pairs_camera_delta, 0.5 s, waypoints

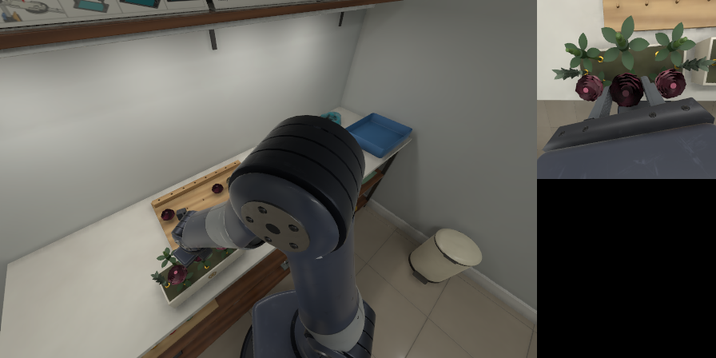R -219 229 612, -25 52 82, 59 -59 55, 53. Base. Camera 774, 0 -69 -72

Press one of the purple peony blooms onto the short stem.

position x=+1 y=+12 z=+11 grip=-10 | base forward=+0 left=+0 turn_left=+0.0
